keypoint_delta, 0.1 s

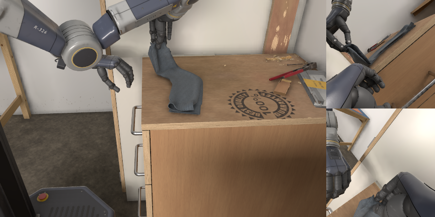R -20 281 851, -8 98 17, -45 -18 88, 0, tips 15 38 125, 22 52 126, 3 48 126, -13 47 122, -28 49 109. L -140 421 828, 47 88 -7, -87 48 12, 30, tips 15 -24 124, 21 -70 125, 4 -69 125, -13 -70 122, -27 -72 109. Base. Camera 561, 0 53 85, 100 0 0

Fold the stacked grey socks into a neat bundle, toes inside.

R521497445493495526497490527t505540478i497478489m503489493 L500500500496502500504498499t500500500i500500500m500500500l500500500 B500500500
